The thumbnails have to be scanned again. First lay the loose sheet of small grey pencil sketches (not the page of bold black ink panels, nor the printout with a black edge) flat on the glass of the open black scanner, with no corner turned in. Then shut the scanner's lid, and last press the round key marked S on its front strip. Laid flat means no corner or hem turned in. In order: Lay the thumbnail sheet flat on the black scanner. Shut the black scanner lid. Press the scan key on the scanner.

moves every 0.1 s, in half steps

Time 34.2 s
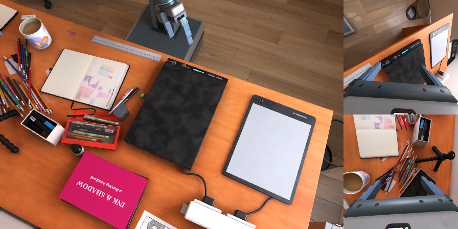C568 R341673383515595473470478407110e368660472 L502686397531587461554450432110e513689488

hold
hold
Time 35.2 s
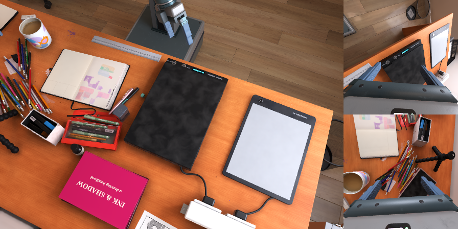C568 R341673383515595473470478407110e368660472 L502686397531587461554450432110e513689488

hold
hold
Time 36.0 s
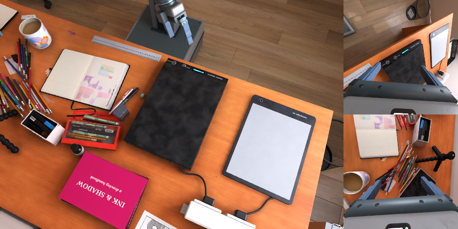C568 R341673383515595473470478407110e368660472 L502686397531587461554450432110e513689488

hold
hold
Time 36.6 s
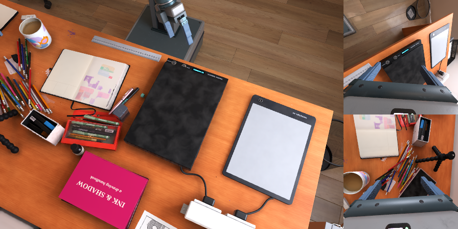C568 R341673383515595473470478407110e368660472 L502686397531587461554450432110e513689488

hold
hold
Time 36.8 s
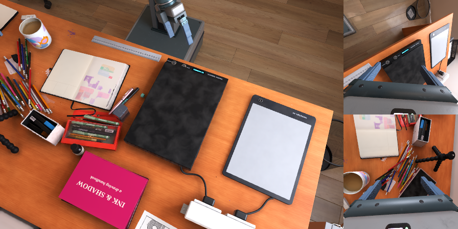C568 R341673383515595473470478407110e368660472 L502686397531587461554450432110e513689488

hold
hold
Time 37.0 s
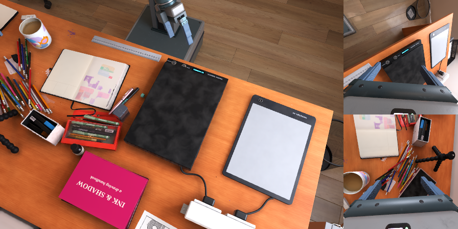C568 R341673383515595473470478407110e368660472 L502686397531587461554450432110e513689488

hold
hold
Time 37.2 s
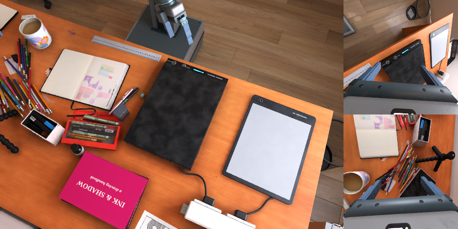C568 R341673383515595473470478407110e368660472 L502686397531587461554450432110e513689488

hold
hold
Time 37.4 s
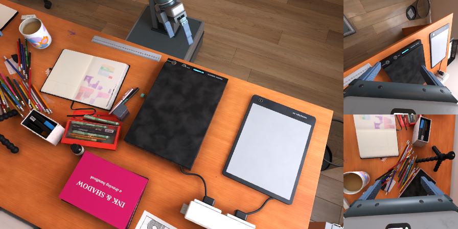C568 R341673383515595473470478407110e368660472 L502686397531587461554450432110e513689488

hold
hold
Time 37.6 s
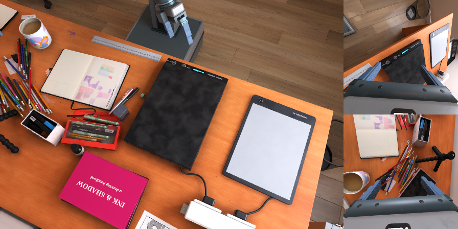C568 R341673383515595473470478407110e368660472 L502686397531587461554450432110e513689488

hold
hold
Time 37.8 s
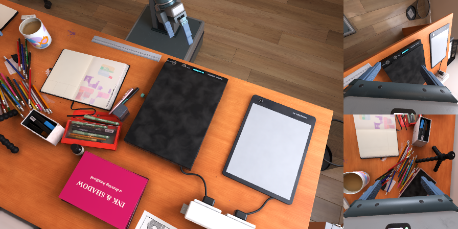C568 R341673383515595473470478407110e368660472 L502686397531587461554450432110e513689488

hold
hold
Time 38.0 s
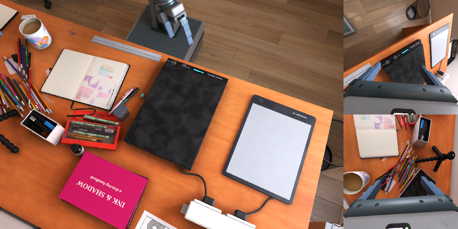C568 R341673383515595473470478407110e368660472 L502686397531587461554450432110e513689488

hold
hold
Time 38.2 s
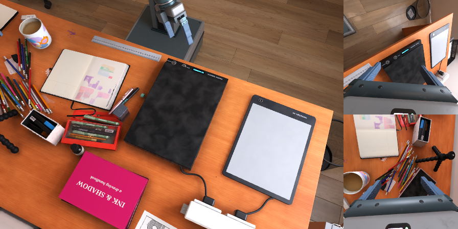C568 R341673383515595473470478407110e368660472 L502686397531587461554450432110e513689488

hold
hold
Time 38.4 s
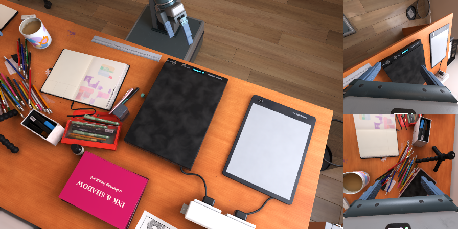C568 R341673383515595473470478407110e368660472 L502686397531587461554450432110e513689488

hold
hold
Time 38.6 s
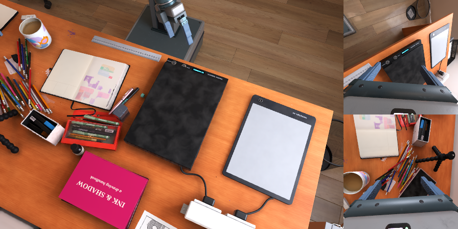C568 R341673383515595473470478407110e368660472 L502686397531587461554450432110e513689488

hold
hold
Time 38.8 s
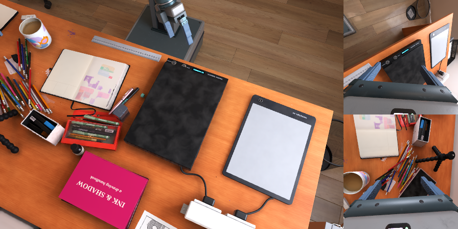C568 R341673383515595473470478407110e368660472 L502686397531587461554450432110e513689488

hold
hold
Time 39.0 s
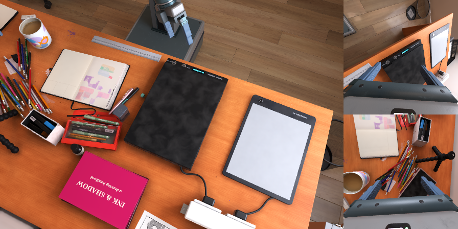C568 R341673383515595473470478407110e368660472 L502686397531587461554450432110e513689488

hold
hold
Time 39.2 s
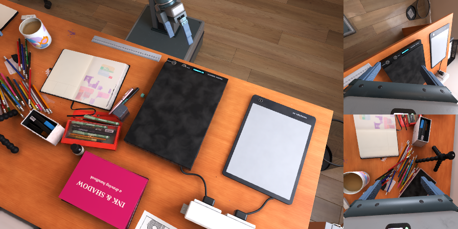C568 R341673383515595473470478407110e368660472 L502686397531587461554450432110e513689488

hold
hold
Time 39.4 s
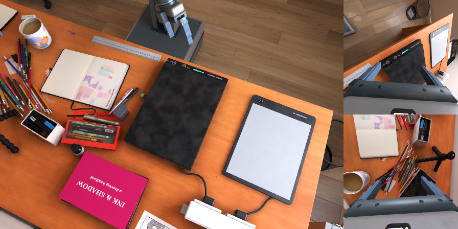C568 R341673383515595473470478407110e368660472 L502686397531587461554450432110e513689488

hold
hold
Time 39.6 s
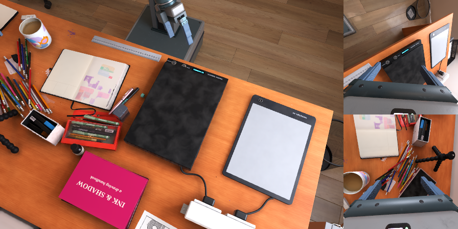C568 R341673383515595473470478407110e368660472 L502686397531587461554450432110e513689488

hold
hold
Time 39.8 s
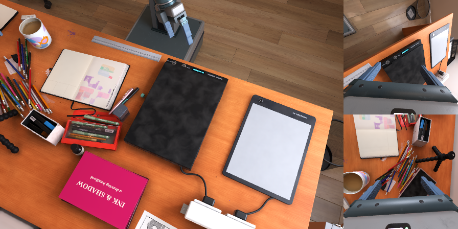C568 R341673383515595473470478407110e368660472 L502686397531587461554450432110e513689488

hold
hold
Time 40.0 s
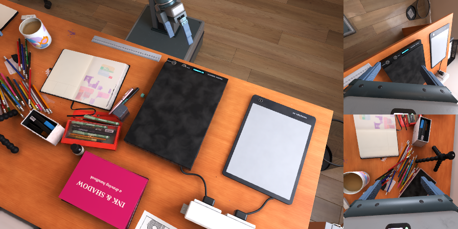C568 R341673383515595473470478407110e368660472 L502686397531587461554450432110e513689488

hold
hold
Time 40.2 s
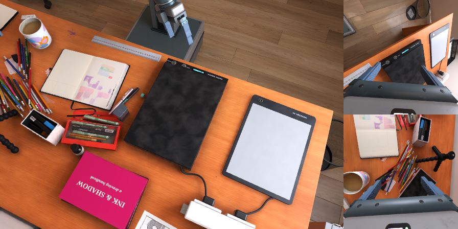C568 R341673383515595473470478407110e368660472 L502686397531587461554450432110e513689488

hold
hold
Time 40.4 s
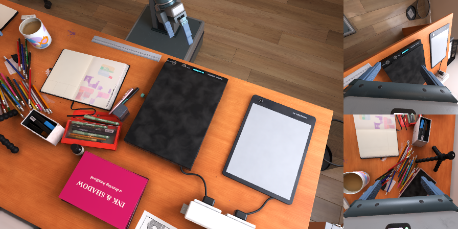C568 R341673383515595473470478407110e368660472 L502686397531587461554450432110e513689488

hold
hold
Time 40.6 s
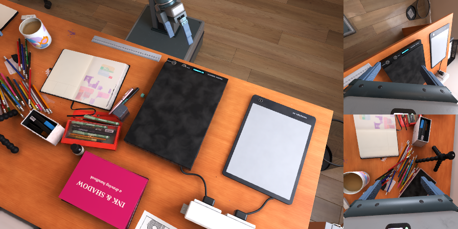C568 R341673383515595473470478407110e368660472 L502686397531587461554450432110e513689488

hold
hold
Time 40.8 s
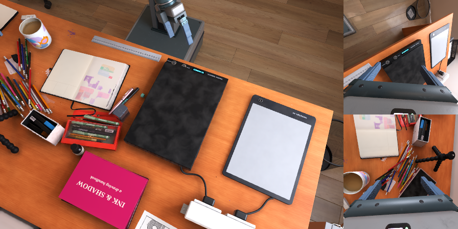C568 R341673383515595473470478407110e368660472 L502686397531587461554450432110e513689488

hold
hold
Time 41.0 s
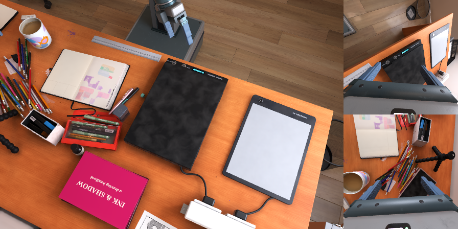C568 R341673383515595473470478407110e368660472 L502686397531587461554450432110e513689488

hold
hold
